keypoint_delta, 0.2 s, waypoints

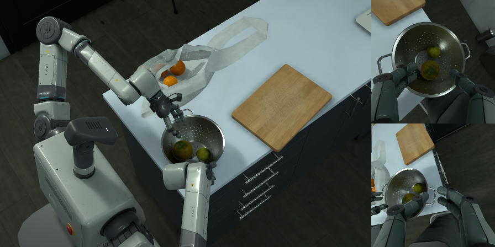R 15 1487 697, 36 82 45, 40 30 -87, 16, tips 0 -17 146, 12 16 147, -12 16 147. L -82 1531 899, 47 84 -28, -5 -28 -96, 64, tips 0 41 145, 12 -39 147, -12 -41 147. Camera 1722, -3 86 51, 100 4 0

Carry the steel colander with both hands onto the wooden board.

R498518515491508493490510483t500500500i500500500m500500500 L494509549516492512498495479t500494500i500512500m500512500
